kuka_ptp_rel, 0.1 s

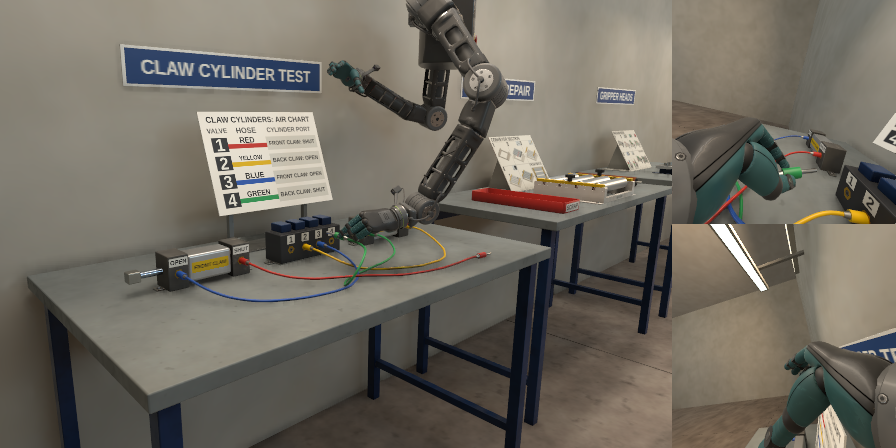R joints -1 15 -34 126 80 -49 -12, 300 117 520, -34 85 -41, 60 53 60, 96, tips 15 -12 123, 21 106 124, 4 106 125, -13 107 122. L joints -42 26 1 69 64 46 39, 203 557 98, 82 2 -57, -20 -93 -32, 2, tips 16 -34 124, 16 -58 125, 6 -45 63, -11 -43 55. Torso joints 663. Base. Camera -112 1824 413, 25 -94 -21, -97 -26 1

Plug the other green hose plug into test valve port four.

R: PTP_REL {A1 0.04, A2 -0.05, A3 -0.04, A4 -0.04, A5 -0.03, A6 0.02, A7 0.00}
L: PTP_REL {A1 -0.25, A2 1.02, A3 -2.24, A4 0.27, A5 -1.38, A6 -1.27, A7 1.78}
L: GRIP(0.0)
L: SET_thumb({thumb_x 0.6, thumb_y -1.0, thumb_z -0.9})
L: SET_index({index_x 0.2, index_y 1.0, index_z -1.0})
L: SET_middle({middle_x 0.0, middle_y 0.0, middle_z 1.0})
